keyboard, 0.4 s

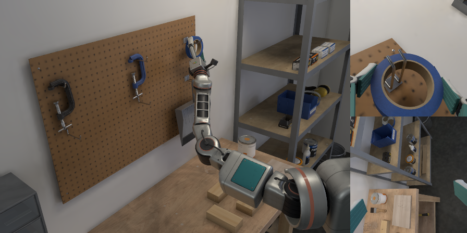R 926 525 1336, -5 73 68, 82 42 -40, 144. L 86 453 1687, -6 -48 88, 47 76 44, 108. Camera 1176, -2 44 90, 100 4 0

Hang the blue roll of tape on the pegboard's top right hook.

L> f3 x10
